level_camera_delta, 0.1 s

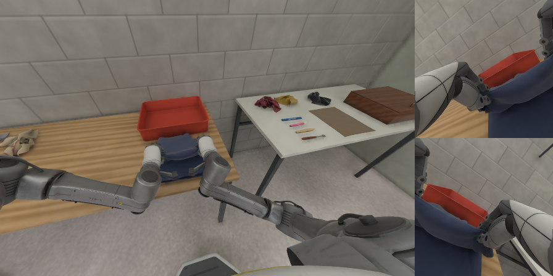R -37 504 464, -19 81 55, -15 -58 80, 4, tips 16 37 134, 26 55 136, 6 59 136, -11 53 132. L -215 505 420, -8 81 58, 23 58 -78, 2, tips 16 -36 135, 26 -54 136, 8 -56 136, -12 -53 132. Base. Head -14 43. Camera 631, 0 69 73, 100 0 0

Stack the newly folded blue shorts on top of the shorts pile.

R504508485504500501496t505536483i493477488m499487493r500498499 L503509485503499501498t505461482i493521490m497512493r500501499
